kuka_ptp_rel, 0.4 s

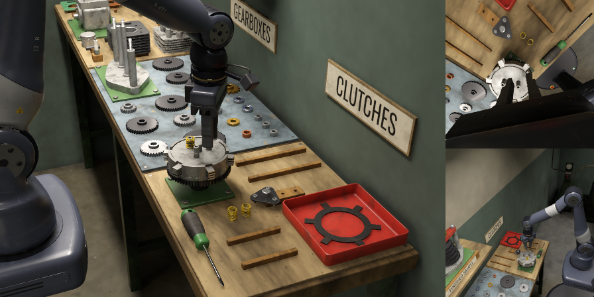R joints -7 25 98 0 57 42, 447 49 153, 0 0 -100, -57 -82 0, 28. Torso joints 478. Base. Camera 83 -880 715, 33 79 -51, 92 -39 0

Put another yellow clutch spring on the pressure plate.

PTP_REL {A1 9.02, A2 9.47, A3 0.35, A4 -0.33, A5 -9.54, A6 -35.26}
